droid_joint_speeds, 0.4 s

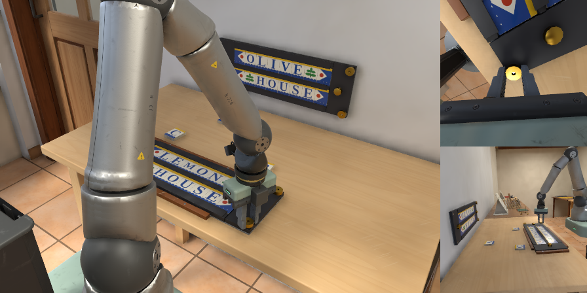R joints -32 19 -39 137 24 30 85, 374 -19 891, 0 0 -100, 93 -37 0, 24. Torso joints 511. Base. Camera -206 -361 1512, 68 50 -53, 59 -81 0

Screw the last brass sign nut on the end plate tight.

[-0.02, 0.00, -0.02, 0.00, 0.01, 0.00, 0.08, 1.00, 0.000, 0.000, 0.000, 0.000]
